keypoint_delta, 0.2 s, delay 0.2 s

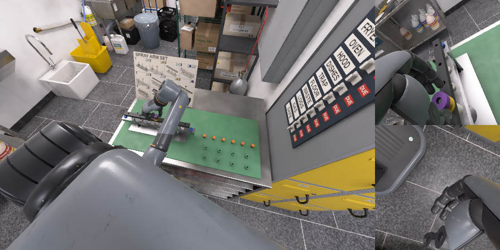R 273 918 -272, -40 62 -67, 31 78 54, 32, tips 17 23 124, 26 71 125, 6 71 124, -15 71 121. L -176 584 437, 2 100 1, 100 -2 0, 36, tips 17 -21 124, 26 -73 125, 6 -72 124, -13 -40 67. Base. Head 31 57. Camera 1620, 0 84 54, 100 0 0

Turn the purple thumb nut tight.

R501500500501504503498497498t500500500i500500499m500499500r500500500 L503500501505500498496500499t500500500i500499500m500500500r500500499 B500500500
